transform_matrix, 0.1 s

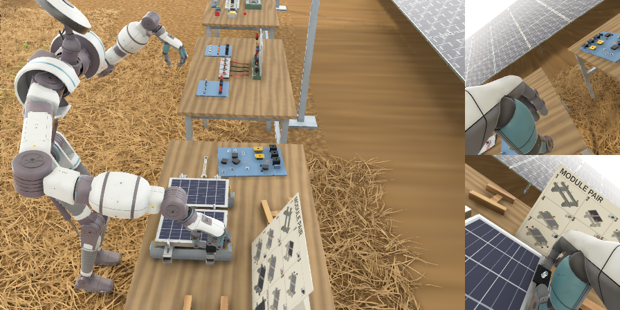R 727 -662 99, 0 0 -100, 100 0 0, 17, tips 25 32 133, 26 83 135, 8 56 79. L 444 524 290, 0 1 -100, -100 0 0, 40, tips 21 -28 153, 33 -89 155, 9 -88 155. Base. Camera 807 -1739 1232, -1 83 -56, 100 3 2
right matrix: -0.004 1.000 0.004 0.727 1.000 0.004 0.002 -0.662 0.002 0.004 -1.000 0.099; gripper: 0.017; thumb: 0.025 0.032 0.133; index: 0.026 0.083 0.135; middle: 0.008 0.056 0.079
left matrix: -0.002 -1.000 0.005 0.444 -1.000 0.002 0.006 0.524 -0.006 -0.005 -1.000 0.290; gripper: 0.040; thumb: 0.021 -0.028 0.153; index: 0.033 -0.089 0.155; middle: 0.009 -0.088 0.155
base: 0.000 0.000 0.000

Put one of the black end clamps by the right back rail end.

right matrix: -0.004 1.000 0.003 0.727 1.000 0.004 0.002 -0.662 0.002 0.003 -1.000 0.098; thumb: 0.025 0.031 0.133; index: 0.026 0.083 0.136; middle: 0.009 0.056 0.079
left matrix: -0.002 -1.000 0.004 0.445 -1.000 0.002 0.006 0.524 -0.006 -0.004 -1.000 0.290
